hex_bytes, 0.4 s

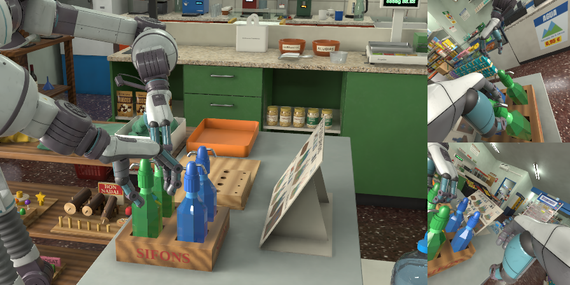R -128 488 1119, 29 95 12, 87 -32 37, 49, tips 22 23 153, 30 93 154, 6 93 154. L -146 510 1432, 3 100 0, -30 1 95, 30, tips 22 -33 153, 34 -83 154, 9 -84 154. Camera 743, 0 32 95, 100 -1 0

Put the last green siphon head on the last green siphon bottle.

80080080080080080095280080080080080080080080080080480287F800800800DFA800800800800800800800800800
